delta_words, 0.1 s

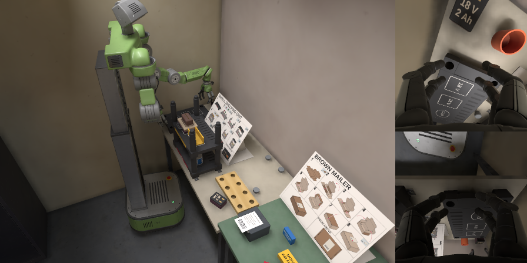R -298 1207 1660, 28 95 14, -42 -1 91, 54, tips 19 -35 146, 18 35 146, -18 36 146, -18 -35 146. L 36 1190 1928, -4 100 -1, 75 2 -66, 70, tips 18 47 147, 18 -39 147, -18 -40 147, -18 38 146. Base. Camera 2022, -2 62 78, 100 3 0

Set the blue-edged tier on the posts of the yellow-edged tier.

R near 1 tipaway 0t500501500i500500500m500500500r500500500 L right 16 down 7 away 3 cw 15 tipright 1 close 11t500491500i500503500m500505500r500497500
